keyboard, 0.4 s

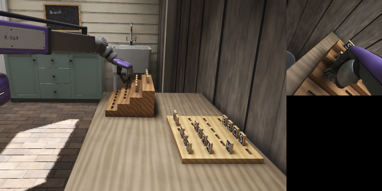R -82 289 1228, 13 99 -2, 99 -12 9, 5, tips 14 37 122, 20 58 121, 3 56 123, -9 31 78, -18 32 70. Base. Camera 382, 1 29 96, 100 -3 0

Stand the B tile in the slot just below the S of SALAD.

> z15 thumb 1 -8 0 index 1 2 1 middle 1 7 1
